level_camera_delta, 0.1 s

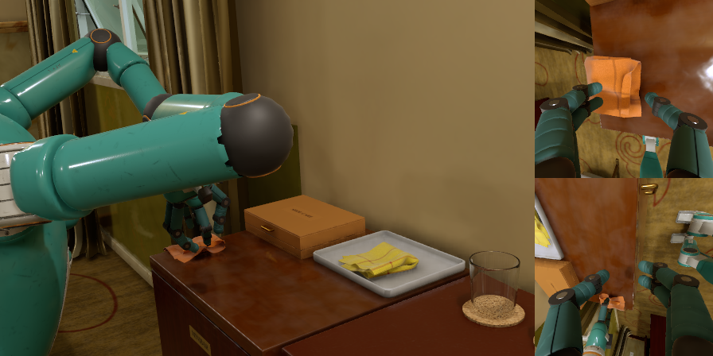R -139 367 1015, 13 95 28, -82 26 -51, 40, tips 0 -29 146, 12 28 147, -12 28 147. L -185 460 1302, 5 94 33, 43 28 -86, 59, tips 0 39 145, 12 -38 147, -12 -38 147. Base. Camera 520, -2 26 97, 100 7 0

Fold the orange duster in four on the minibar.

R500500500500500500501t500500500i500500500m500500500 L495490509489500494501t500500500i500500500m500500500 B500500500
